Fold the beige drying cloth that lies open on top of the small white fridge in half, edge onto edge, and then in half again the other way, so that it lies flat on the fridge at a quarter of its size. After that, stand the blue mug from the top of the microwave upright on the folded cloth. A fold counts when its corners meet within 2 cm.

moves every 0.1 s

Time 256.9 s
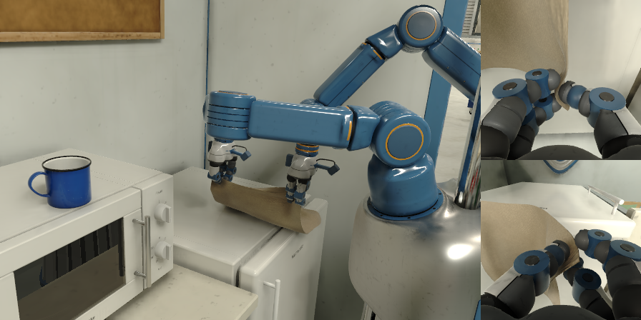C518 R543609517495600503451500413000t500498615i516523615m481511621e602502516 L489611548494600504451500413000t500509612i516490614m484491614e495548469

R488509479 L487509479499500499500
R488509479 L488508480
R489508481 L489508481
R491506484 L490507484
R495503491 L495503491
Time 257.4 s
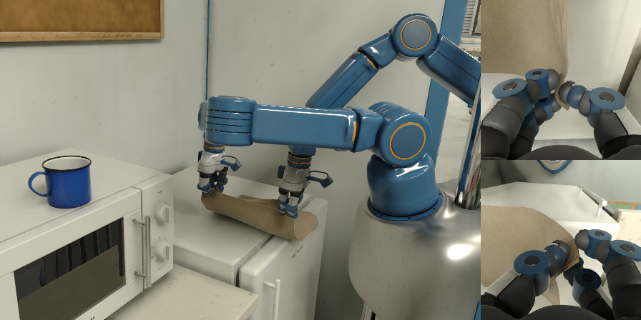C518 R537614507495600503451500413000t500498615i516523615m481511621e596507509 L483616537495600503451500413000t500509612i516490614m484491614e496548460

hold
hold
L500500500
hold
hold
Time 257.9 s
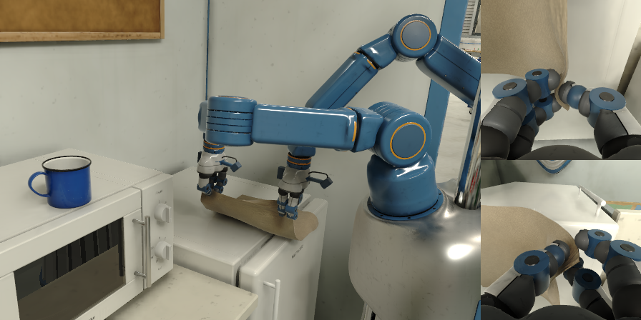C518 R537614506495600503451500413000t500498615i516523615m481511621e596507509 L482616536495600503451500413000t500509612i516490614m484491614e496548459

R505495508 L505496508
R510491516 L510491516
R513489521 L513489521500500501500
R514489522 L514489523e500501519
R515491522 L514491523e501500522
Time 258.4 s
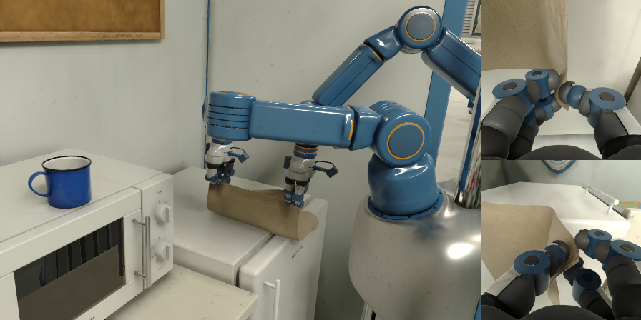C518 R542609516495600503451500413000t500498615i516523615m481511621e600502514 L488611546494600503451500413000t500509612i516490614m484491614e495547467

R514494523499500500500 L514493522500500501500e502498523
R515497523 L514496522e502501522
R514498523498500500500 L514498523
R513502521498500501500 L513502522499500501500
R513504521498500501500 L513504521
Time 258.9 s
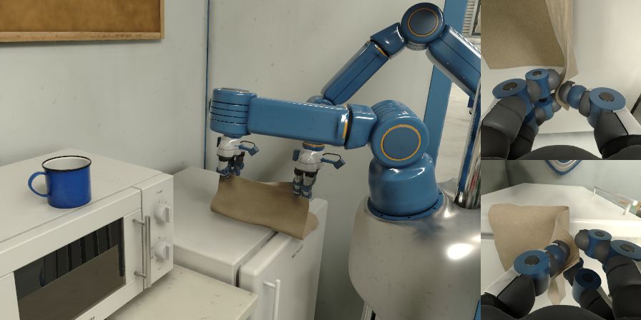C518 R548609527494600500451497413000t500498615i516523615m481511621e607500524 L494610558492600502451498413000t500509612i516490614m484491614e496548480

R513503521498500501500 L513503521499500501500
R513503520498500501500 L513503520
R512502518499500501500 L512502518499500501500
R509502515499500501500 L509502515
R505501508 L505501508
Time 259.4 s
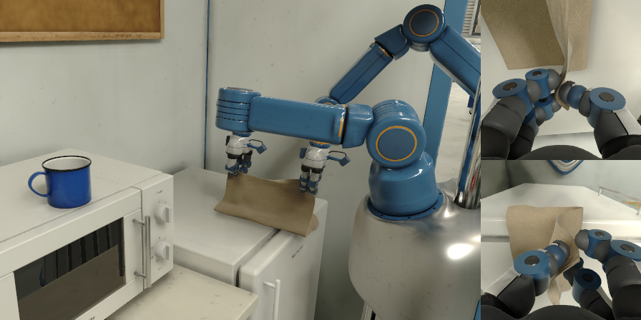C518 R555610539492600496451493413000t500498615i516523615m481511621e613501533 L501612569491600500451496413000t500509612i516490614m484491614e499549492

hold
L500499499
hold
hold
hold
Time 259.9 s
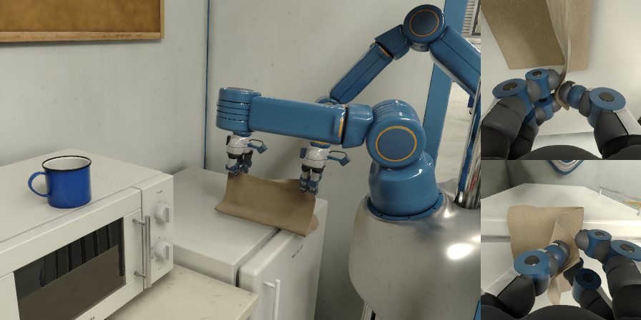C518 R555610539492600496451493413000t500498615i516523615m481511621e613501533 L501612569491600500451496413000t500509612i516490614m484491614e499549492

hold
R504506506498500501500 L504506505499501500500
R508513512497500502500 L508512512498501501500
R511517517496500503500 L510516517497500502500e509512523
R511518517495500503500e507507513 L510516517497500502500e510513523
